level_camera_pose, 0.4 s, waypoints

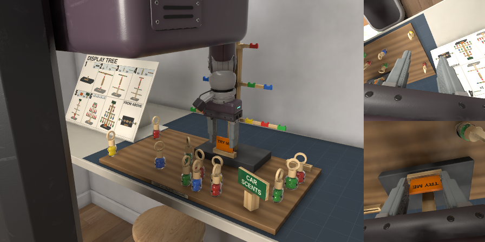R 113 344 835, 5 100 6, -79 0 61, 55. L -273 91 942, 0 100 0, -30 0 95, 46. Base. Camera 432, 0 32 95, 100 1 0
R528586459505600506421500561055 L432523486500600500470500595046 B500500500

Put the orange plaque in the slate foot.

R528588459505600506421500561045
